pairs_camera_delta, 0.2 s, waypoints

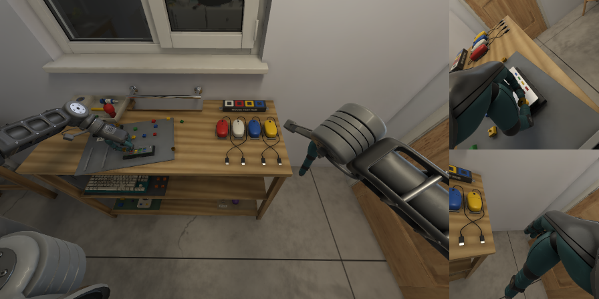R 244 24 472, 0 61 80, 66 -60 46, 96, tips 15 -12 123, 21 106 124, 4 106 125, -13 107 122. L -439 5 748, 0 61 79, -100 -3 2, 5, tips 18 -32 106, 18 -59 108, 7 -44 66, -10 -42 58. Camera 625, 0 -61 -80

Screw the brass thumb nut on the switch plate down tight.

R: position x=+0 y=+0 z=+0 rotation rx=+0.0 ry=+0.1 rz=+0.1 | L: position x=-2 y=+0 z=+0 rotation rx=-0.3 ry=+21.1 rz=+27.9 grip=-5 thumb thumb_x=-1 thumb_y=-4 thumb_z=-2 index index_x=+1 index_y=+7 index_z=-4 middle middle_x=+0 middle_y=+0 middle_z=-3 ring ring_x=+0 ring_y=-1 ring_z=-2
